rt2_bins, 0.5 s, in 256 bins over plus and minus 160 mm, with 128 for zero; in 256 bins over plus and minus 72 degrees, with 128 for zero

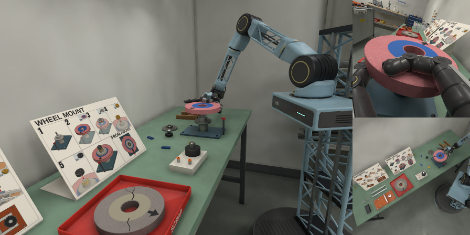R 485 -297 142, 41 91 -11, 90 -38 21, 152, tips 0 -88 174, 30 -25 120, 0 126 156, -30 70 178. Camera 636 944 439, 2 -96 -27, -100 0 -6

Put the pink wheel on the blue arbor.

0 128 128 106 128 128 128 0 128 128 128 128 128 128 128 128 128 128 128 128
